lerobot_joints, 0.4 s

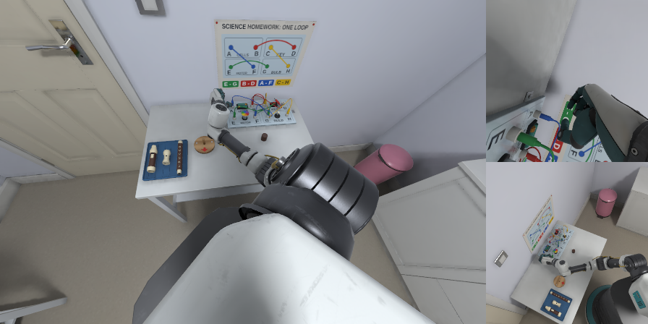R joints 14 25 80 -39 -47 -3, 524 -553 89, 4 -91 -41, 100 4 2, 12, tips 17 27 107, 17 66 108, 7 43 75, -10 40 66, -22 39 59. Torso joints 278. Base. Head -52 57. Camera 76 -60 639, 26 -43 -87, -78 -62 7
{"j1.pos": 14.4, "j2.pos": 25.2, "j3.pos": 80.1, "j4.pos": -39.1, "j5.pos": -46.8, "j6.pos": -2.7, "grip.pos": 12, "thumb_x.pos": 17.2, "thumb_y.pos": 27.5, "thumb_z.pos": 106.6, "index_x.pos": 17.4, "index_y.pos": 65.9, "index_z.pos": 107.5, "middle_x.pos": 6.6, "middle_y.pos": 43.1, "middle_z.pos": 74.6, "ring_x.pos": -9.9, "ring_y.pos": 39.8, "ring_z.pos": 65.9, "little_x.pos": -21.6, "little_y.pos": 38.8, "little_z.pos": 59.4, "t1.pos": 278.0, "forward.pos": 0.0, "left.pos": 0.0, "turn_left.pos": 0.0, "pan.pos": -51.9, "tilt.pos": 56.8}

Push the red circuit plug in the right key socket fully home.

{"j1.pos": 23.0, "j2.pos": 30.5, "j3.pos": 79.6, "j4.pos": -23.6, "j5.pos": -55.1, "j6.pos": -5.5, "grip.pos": 7, "thumb_x.pos": 17.3, "thumb_y.pos": 30.1, "thumb_z.pos": 107.1, "index_x.pos": 17.7, "index_y.pos": 64.0, "index_z.pos": 108.1, "middle_x.pos": 6.6, "middle_y.pos": 44.1, "middle_z.pos": 73.9, "ring_x.pos": -10.1, "ring_y.pos": 40.1, "ring_z.pos": 65.5, "little_x.pos": -21.3, "little_y.pos": 38.8, "little_z.pos": 59.5, "t1.pos": 278.0, "forward.pos": -0.1, "left.pos": 0.1, "turn_left.pos": 0.0, "pan.pos": -51.7, "tilt.pos": 56.8}
